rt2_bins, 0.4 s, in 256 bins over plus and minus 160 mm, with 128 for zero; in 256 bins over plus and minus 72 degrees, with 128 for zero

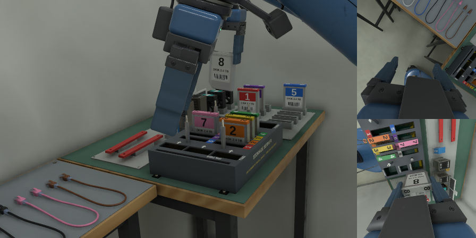R 605 -131 229, 10 1 -99, 99 -1 10, 70. L 424 369 237, 31 14 -94, 41 -91 0, 94. Base. Camera 181 714 352, 54 -79 -29, -83 -55 -7

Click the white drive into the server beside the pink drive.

0 131 175 123 127 136 128 93 128 128 128 128 128 128 0 128 128 128
